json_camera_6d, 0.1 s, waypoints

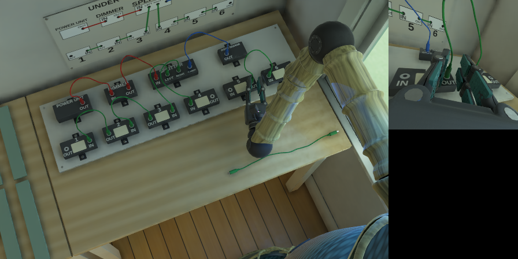R 215 -161 1659, -3 -94 35, 100 -3 2, 24. Camera 1571, 0 -35 -94
{"arm": {"position": [0.215, -0.161, 1.659], "rotation": [0.006, -0.351, -0.936, 1.000, -0.027, 0.016], "gripper": 0.024}}

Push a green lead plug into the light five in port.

{"arm": {"position": [0.234, -0.142, 1.638], "rotation": [-0.069, -0.350, -0.934, 0.985, -0.173, -0.008], "gripper": 0.024}}
